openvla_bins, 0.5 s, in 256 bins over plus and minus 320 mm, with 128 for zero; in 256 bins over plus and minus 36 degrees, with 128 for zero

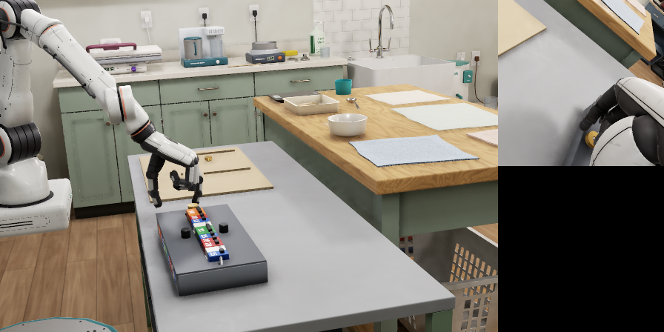R -189 87 1646, -1 97 26, 97 -6 24, 49, tips 21 19 176, 21 116 178, 9 62 105, -14 57 94, -30 56 85. Base. Camera 605, -5 -96 -27

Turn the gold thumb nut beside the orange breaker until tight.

123 130 121 128 128 128 91 128 128 128 128 128 128 128 128 128 128 128 128 128 128 128 128 128 128
